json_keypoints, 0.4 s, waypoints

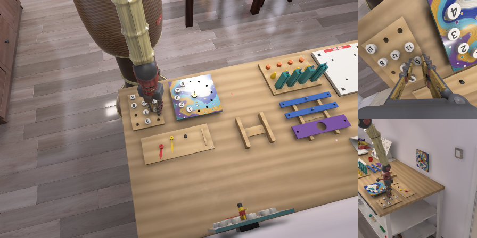R 331 -397 26, 0 0 -100, 99 12 0, 24. Base. Camera 617 -806 884, -18 41 -89, 94 34 -3
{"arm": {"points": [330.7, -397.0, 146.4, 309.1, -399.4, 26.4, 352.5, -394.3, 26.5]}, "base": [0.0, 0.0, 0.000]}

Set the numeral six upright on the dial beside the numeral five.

{"arm": {"points": [342.5, -372.7, 196.0, 325.9, -374.2, 75.9, 359.6, -371.0, 76.0]}, "base": [-0.1, -0.2, 0.000]}
